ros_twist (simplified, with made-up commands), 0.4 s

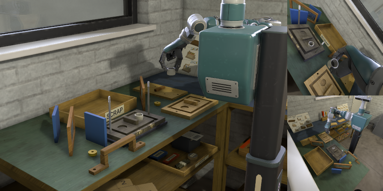R 395 -261 1080, 0 -2 -100, 94 34 -1, 30, tips 15 25 124, 24 70 125, 6 71 125, -10 42 56, -22 42 51. Base. Camera -316 1100 1486, 50 -80 -33, -85 -53 -1

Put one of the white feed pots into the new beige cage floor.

twist: {linear: {x: -0.051, y: -0.183, z: -0.089}, angular: {x: -0.01, y: -0.01, z: -0.03}}
gripper: {position: 0.015}
thumb: {thumb_x: 0.000, thumb_y: 0.000, thumb_z: 0.000}
index: {index_x: 0.000, index_y: 0.000, index_z: 0.000}
middle: {middle_x: 0.000, middle_y: 0.000, middle_z: 0.000}
ring: {ring_x: 0.000, ring_y: 0.000, ring_z: 0.000}
little: {little_x: 0.000, little_y: 0.000, little_z: 0.000}
cmd_vel: {linear: {x: 0.000, y: 0.000}, angular: {z: 0.000}}
